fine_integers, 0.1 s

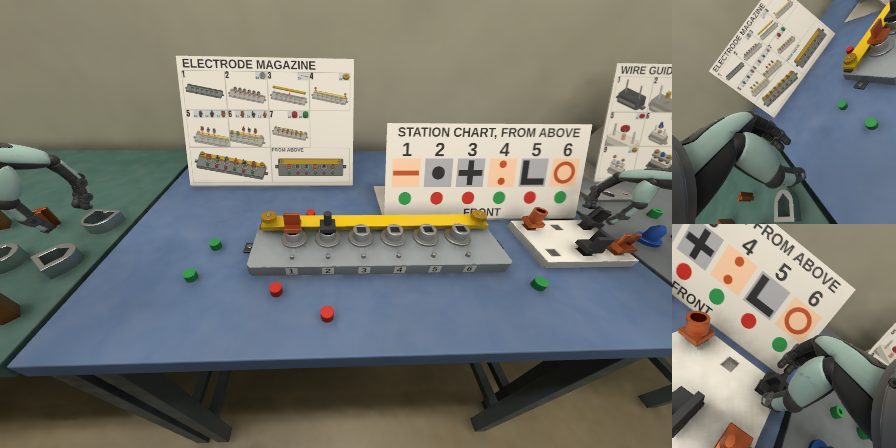R 646 -556 60, 0 20 -98, 100 -2 0, 38, tips 13 14 105, 18 64 105, 3 64 106. L 563 341 137, 0 0 -100, -98 21 0, 35, tips 13 -15 105, 17 -63 106, 4 -63 105. Base. Head -3 18. Camera 294 -5 341, 76 -5 -65, -5 -100 2
64608,-55572,6004,-21345,-20976,-2184,3816,1288,1361,10471,1782,6433,10517,325,6440,10562,56283,34073,13706,-19780,24383,-3,3544,1256,-1529,10451,1737,-6328,10569,387,-6336,10468,0,0,0,-520,3136

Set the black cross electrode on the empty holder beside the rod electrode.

64602,-55628,4520,-21270,-20912,-2295,3112,1288,1811,10471,1782,6083,10517,325,5940,10562,56283,34065,13713,-19778,24380,-7,3547,1247,-1456,10487,1735,-6325,10571,387,-6389,10464,3,8,-3,-521,3138
